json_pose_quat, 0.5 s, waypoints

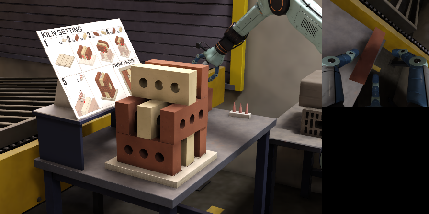R 701 -245 161, 65 10 -75, 16 -99 0, 86, tips 0 -51 147, 44 26 147, -44 26 147. Base. Camera -407 1524 633, 57 -77 -29, -80 -60 0
{"arm": {"position": [0.701, -0.245, 0.161], "rotation": [0.029, -0.933, -0.072, -0.351], "gripper": 0.086, "thumb": [0.000, -0.051, 0.147], "index": [0.044, 0.026, 0.147], "middle": [-0.044, 0.026, 0.147]}, "base": [0.000, 0.000, 0.000]}

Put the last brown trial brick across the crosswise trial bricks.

{"arm": {"position": [0.734, -0.239, 0.076], "rotation": [0.027, -0.933, -0.072, -0.352], "index": [0.043, 0.026, 0.146]}}
